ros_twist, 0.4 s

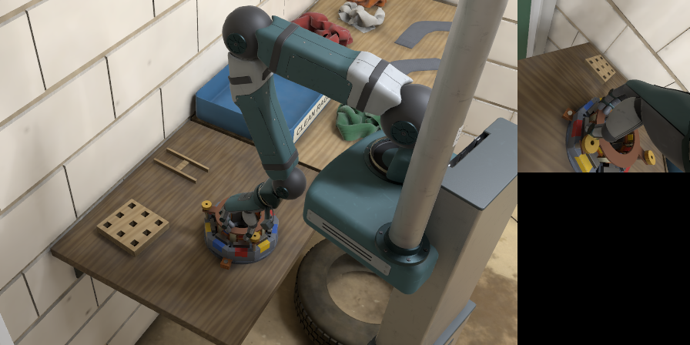R 374 110 103, 0 0 -100, 96 28 0, 36, tips 24 21 124, 24 72 125, 7 72 125. Base. Camera -300 812 1214, 48 -55 -68, -72 -69 5

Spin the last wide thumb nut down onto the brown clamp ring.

twist: {linear: {x: -0.047, y: -0.057, z: 0.000}, angular: {x: -0.01, y: 0.01, z: -0.13}}
gripper: {position: 0.032}
thumb: {thumb_x: -0.012, thumb_y: 0.001, thumb_z: 0.000}
index: {index_x: 0.000, index_y: 0.000, index_z: 0.000}
middle: {middle_x: 0.000, middle_y: 0.000, middle_z: 0.000}
cmd_vel: {linear: {x: 0.000, y: 0.000}, angular: {z: 0.000}}
